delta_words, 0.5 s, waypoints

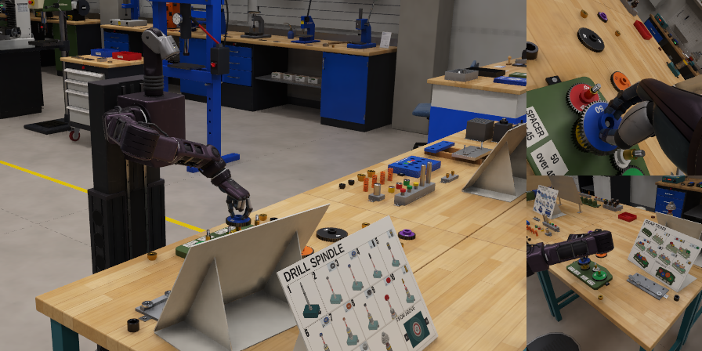R -61 720 1960, 0 100 0, 96 0 -29, 20, tips 13 20 104, 21 53 106, 5 54 105, -8 36 47, -19 35 42. Base. Camera 1671, 0 29 96, 100 -2 0

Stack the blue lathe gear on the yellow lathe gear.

R down 11 tipaway 0 close 15t502522493i497487495m499491496r500500500l500500500 B500500500
